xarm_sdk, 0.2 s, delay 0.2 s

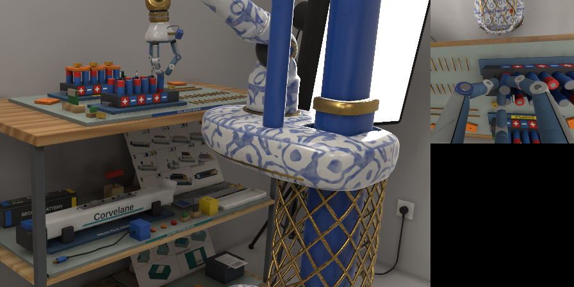R 422 80 979, -5 -8 -100, 54 83 -10, 19, tips 0 -15 145, 16 8 146, -17 8 146. Base. Camera -839 1209 1186, 65 -72 -24, -73 -68 5
arm.set_servo_cartesian([422.3, 80.5, 978.6, -174.4, 0.1, 147.0])
arm.set_gripper_position(111)
arm.move_thumb(0.0, -15.2, 144.7)
arm.move_index(16.3, 7.7, 146.0)
arm.move_middle(-17.0, 7.8, 145.6)
base.move(0.0, 0.0, 0.0)

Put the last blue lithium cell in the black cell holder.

arm.set_servo_cartesian([422.6, 80.8, 958.8, -174.5, 0.2, 147.0])
arm.set_gripper_position(21)
arm.move_thumb(0.0, -15.6, 145.1)
arm.move_index(11.6, 7.1, 144.4)
arm.move_middle(-13.2, 7.7, 144.7)
base.move(0.1, 0.0, 0.0)
